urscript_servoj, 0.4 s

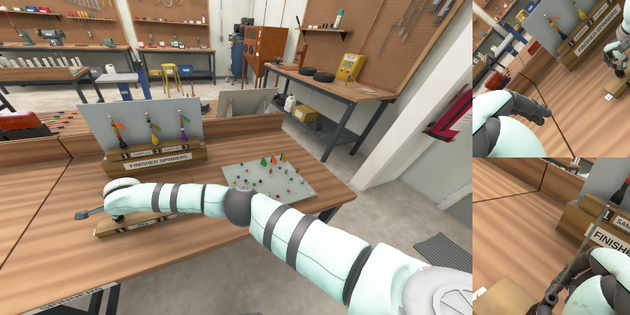R joints 81 -1 -64 58 54 -66 97, 546 224 64, -6 39 -92, 99 14 0, 4, tips 15 26 90, 16 47 92, 6 37 53. L joints -35 84 81 133 131 -105 65, 308 402 318, 0 0 -100, -100 0 0, 81, tips 13 10 103, 18 -89 104, 3 -90 105. Torso joints 227. Base. Head -20 32. Camera 153 -28 550, 72 -30 -63, -34 -94 5
servoj([1.4051, -0.0167, -1.1087, 1.0039, 0.9389, -1.1484, 1.6861]) # right
rq_move(243) # right
set_thumb([0.015, 0.026, 0.090]) # right
set_index([0.016, 0.047, 0.092]) # right
set_middle([0.006, 0.037, 0.053]) # right
servoj([-0.6176, 1.4650, 1.4060, 2.3142, 2.2795, -1.8286, 1.1280]) # left
rq_move(0) # left
set_thumb([0.013, 0.010, 0.103]) # left
set_index([0.018, -0.089, 0.104]) # left
set_middle([0.003, -0.090, 0.105]) # left
set_torso([0.227])
set_base([0.000, 0.000, 0.0000])
set_head([-0.3521, 0.5507])

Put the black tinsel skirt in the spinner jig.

servoj([1.4141, 0.0085, -1.0904, 1.0480, 0.9630, -1.1897, 1.6952]) # right
rq_move(225) # right
set_thumb([0.015, 0.022, 0.090]) # right
set_index([0.015, 0.051, 0.091]) # right
set_base([0.000, 0.000, 0.0001])
